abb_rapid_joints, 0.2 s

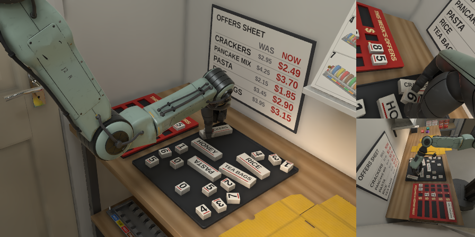R joints -18 17 82 26 -70 -44, 598 274 60, 1 2 -100, 51 86 2, 12, tips 19 33 149, 21 76 150, 8 52 87, -14 49 77. Torso joints 788. Camera 100 -685 775, 32 78 -53, 93 -36 2
MoveAbsJ [-18.2,16.5,81.9,25.5,-70.0,-43.7], vmax, fine, tool0;
g_MoveTo 11.9;
Set_thumb [19.5,32.9,148.9];
Set_index [20.8,75.5,150.2];
Set_middle [8.2,52.4,86.7];
Set_ring [-13.5,48.6,77.2];
Set_torso [788.2];

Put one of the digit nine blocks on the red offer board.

MoveAbsJ [-22.5,12.5,87.6,15.6,-65.3,-25.4], vmax, fine, tool0;
g_MoveTo 9.3;
Set_thumb [19.6,34.6,148.5];
Set_index [20.5,73.8,149.5];
Set_middle [8.1,52.3,86.5];
Set_ring [-13.5,48.6,77.6];
